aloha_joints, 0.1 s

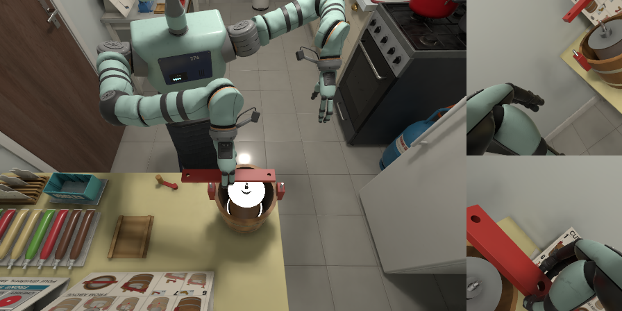R joints 107 21 -62 69 99 -124 123, 590 44 1085, -1 -1 -100, 96 -27 -1, 29, tips 12 18 104, 18 59 105, 3 60 105. L joints 108 115 -84 123 117 -71 44, 438 371 1095, 1 0 -100, -99 17 -1, 81, tips 13 10 103, 18 -89 104, 3 -90 105. Torso joints 214. Base. Camera 856 -7 1608, -52 12 -84, 26 97 -2
[1.883, 2.006, -1.459, 2.142, 2.048, -1.238, 0.767, 1.00, 0.013, 0.010, 0.103, 0.018, -0.089, 0.104, 0.003, -0.090, 0.105, 1.864, 0.365, -1.076, 1.210, 1.736, -2.170, 2.144, 0.36, 0.012, 0.018, 0.104, 0.018, 0.059, 0.105, 0.003, 0.060, 0.105, 0.214, 0.000, 0.000, 0.000]

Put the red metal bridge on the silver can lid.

[1.883, 2.005, -1.458, 2.144, 2.048, -1.239, 0.770, 1.00, 0.013, 0.010, 0.103, 0.018, -0.089, 0.104, 0.003, -0.090, 0.105, 1.888, 0.248, -1.076, 1.057, 1.653, -2.098, 2.081, 0.17, 0.014, 0.036, 0.100, 0.017, 0.046, 0.102, 0.003, 0.053, 0.103, 0.214, 0.000, 0.000, 0.000]
